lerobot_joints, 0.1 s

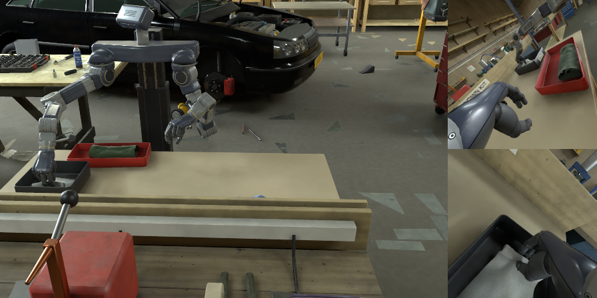R joints 31 77 -77 47 63 -59 17, 705 -265 866, -8 0 -100, 100 0 -8, 0, tips 15 40 123, 23 55 126, 5 54 126, -10 43 56, -22 42 51. L joints 74 22 -51 121 70 -94 -40, 401 186 927, 21 -27 -94, -58 74 -34, 30, tips 15 -24 125, 24 -69 125, 6 -69 125, -10 -40 66, -21 -39 60. Torso joints 530. Base. Camera 2215 511 1744, -90 -5 -43, -5 100 -1
{"right_j1.pos": 30.6, "right_j2.pos": 76.7, "right_j3.pos": -77.0, "right_j4.pos": 46.8, "right_j5.pos": 62.7, "right_j6.pos": -58.7, "right_j7.pos": 17.2, "right_grip.pos": 0, "right_thumb_x.pos": 14.8, "right_thumb_y.pos": 39.5, "right_thumb_z.pos": 122.8, "right_index_x.pos": 23.4, "right_index_y.pos": 54.8, "right_index_z.pos": 125.5, "right_middle_x.pos": 5.2, "right_middle_y.pos": 54.4, "right_middle_z.pos": 125.5, "right_ring_x.pos": -9.8, "right_ring_y.pos": 43.1, "right_ring_z.pos": 55.9, "right_little_x.pos": -21.8, "right_little_y.pos": 41.9, "right_little_z.pos": 51.1, "left_j1.pos": 73.9, "left_j2.pos": 22.2, "left_j3.pos": -51.3, "left_j4.pos": 120.8, "left_j5.pos": 70.3, "left_j6.pos": -93.5, "left_j7.pos": -39.9, "left_grip.pos": 31, "left_thumb_x.pos": 15.1, "left_thumb_y.pos": -24.3, "left_thumb_z.pos": 124.5, "left_index_x.pos": 23.6, "left_index_y.pos": -69.0, "left_index_z.pos": 125.4, "left_middle_x.pos": 6.2, "left_middle_y.pos": -69.4, "left_middle_z.pos": 125.2, "left_ring_x.pos": -9.8, "left_ring_y.pos": -40.0, "left_ring_z.pos": 66.4, "left_little_x.pos": -21.4, "left_little_y.pos": -39.2, "left_little_z.pos": 59.6, "t1.pos": 529.8, "forward.pos": 0.0, "left.pos": 0.0, "turn_left.pos": 0.0}

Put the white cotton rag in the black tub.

{"right_j1.pos": 30.4, "right_j2.pos": 75.5, "right_j3.pos": -77.2, "right_j4.pos": 46.4, "right_j5.pos": 61.6, "right_j6.pos": -56.6, "right_j7.pos": 17.5, "right_grip.pos": 0, "right_thumb_x.pos": 18.3, "right_thumb_y.pos": 61.0, "right_thumb_z.pos": 113.7, "right_index_x.pos": 20.4, "right_index_y.pos": 41.8, "right_index_z.pos": 120.4, "right_middle_x.pos": 5.0, "right_middle_y.pos": 42.5, "right_middle_z.pos": 119.2, "right_ring_x.pos": -9.9, "right_ring_y.pos": 43.3, "right_ring_z.pos": 55.5, "right_little_x.pos": -21.4, "right_little_y.pos": 41.9, "right_little_z.pos": 51.1, "left_j1.pos": 73.9, "left_j2.pos": 22.2, "left_j3.pos": -51.3, "left_j4.pos": 120.8, "left_j5.pos": 70.3, "left_j6.pos": -93.5, "left_j7.pos": -39.9, "left_grip.pos": 31, "left_thumb_x.pos": 15.2, "left_thumb_y.pos": -24.1, "left_thumb_z.pos": 124.5, "left_index_x.pos": 23.6, "left_index_y.pos": -69.1, "left_index_z.pos": 125.4, "left_middle_x.pos": 6.2, "left_middle_y.pos": -69.7, "left_middle_z.pos": 125.1, "left_ring_x.pos": -9.8, "left_ring_y.pos": -40.0, "left_ring_z.pos": 66.5, "left_little_x.pos": -21.0, "left_little_y.pos": -39.3, "left_little_z.pos": 59.4, "t1.pos": 529.8, "forward.pos": 0.1, "left.pos": 0.2, "turn_left.pos": 0.0}
